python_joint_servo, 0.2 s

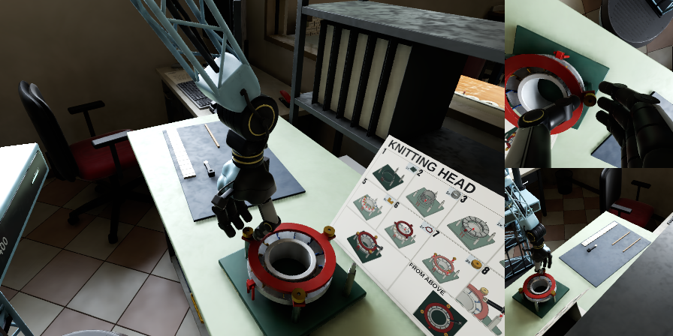R joints 25 32 26 121 -26 32 -106, 609 -32 125, 0 0 -100, -59 80 0, 30, tips 0 -28 175, 30 25 178, 0 26 178, -30 25 178. Torso joints 580. Base. Camera 476 -516 632, 23 79 -57, 96 -28 0
arm.servo_j([0.438, 0.565, 0.458, 2.109, -0.460, 0.562, -1.854])
arm.gripper.move(0.030)
arm.move_thumb(0.000, -0.028, 0.175)
arm.move_index(0.030, 0.025, 0.178)
arm.move_middle(0.000, 0.026, 0.178)
arm.move_ring(-0.030, 0.025, 0.178)
torso.move(0.580)
base.move(0.000, 0.000, 0.000)

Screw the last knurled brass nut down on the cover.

arm.servo_j([0.535, 0.602, 0.580, 2.103, -0.579, 0.601, -2.231])
arm.move_index(0.030, 0.026, 0.178)
arm.move_middle(0.000, 0.025, 0.178)
arm.move_ring(-0.030, 0.026, 0.178)
